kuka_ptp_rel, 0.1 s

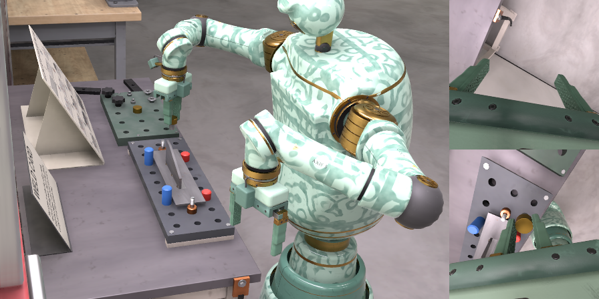R joints 88 65 -71 132 -132 124 73, 380 -270 124, 0 -1 -100, -78 -63 1, 27. L joints 113 81 -84 118 150 -134 107, 390 399 196, -1 0 -100, -34 94 1, 110. Torso joints 277. Base. Camera 842 1433 965, -30 -83 -47, -95 31 6

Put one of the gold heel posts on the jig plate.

R: PTP_REL {A1 1.25, A2 -5.08, A3 -0.48, A4 -0.89, A5 -0.60, A6 1.63, A7 1.98}
R: GRIP(17.1)
L: PTP_REL {A1 -0.02, A2 -0.01, A3 0.00, A4 -0.04, A5 -0.03, A6 0.02, A7 -0.05}
